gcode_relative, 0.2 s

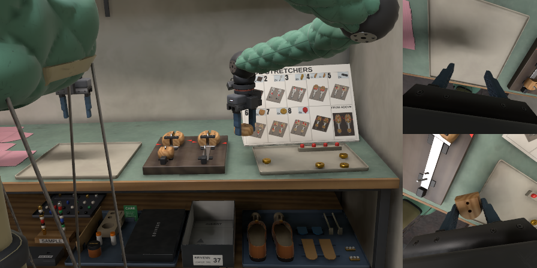R 754 -230 117, 0 0 -100, 88 -48 0, 51. L 626 326 173, 0 0 -100, 30 -95 0, 70. Base. Camera -509 -623 507, 88 38 -29, 38 -92 -5

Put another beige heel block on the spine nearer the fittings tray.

T1 G91 G1 X-21.2 Y41.9 Z0.1 A-0.3 B0.0 C-15.2 S40.8
